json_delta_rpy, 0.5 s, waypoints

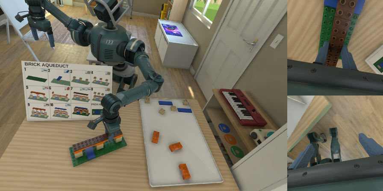R 356 -213 1075, 0 0 -100, 0 -100 0, 110. L 563 368 877, 2 0 -100, -57 -82 -1, 31. Base. Camera 923 599 1526, -72 -22 -66, -42 89 17

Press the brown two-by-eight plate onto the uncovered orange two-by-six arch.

{"right": {"position": {"x": 2.7, "y": 1.4, "z": -0.7}, "rotation": {"roll": -0.1, "pitch": 0.2, "yaw": 0.0}}, "left": {"position": {"x": -0.7, "y": 0.5, "z": -1.8}, "rotation": {"roll": -0.5, "pitch": 1.0, "yaw": -0.1}, "grip": 0.39}, "base": {"forward": -0.1, "left": 0.2, "turn_left": 0.0}}
